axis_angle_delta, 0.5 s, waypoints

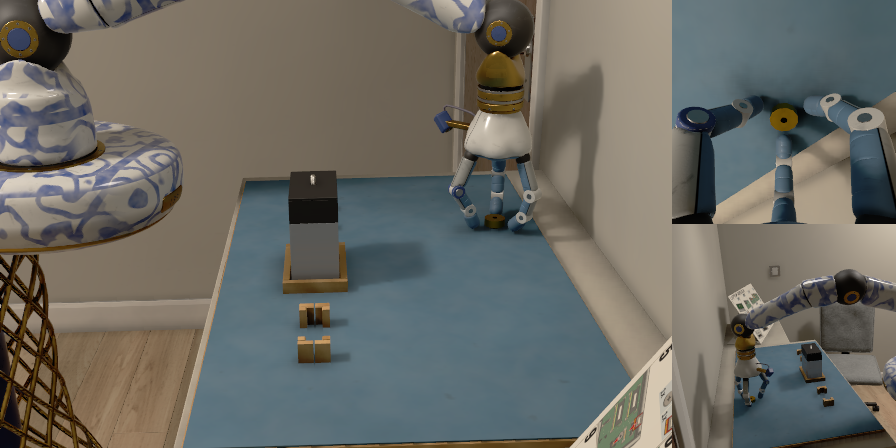R 670 112 30, 0 2 -100, 84 54 1, 45, tips 0 -31 147, 26 15 147, -26 15 147. Camera 777 -1006 471, -26 89 -38, 96 28 -2

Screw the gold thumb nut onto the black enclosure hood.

position: 0.0 -0.1 -0.3; rotation: 0.09 -0.92 -0.39 0.1; gripper: 3.4; thumb: 0.0 0.5 0.0; index: -0.5 -0.3 0.0; middle: 0.5 -0.3 0.0
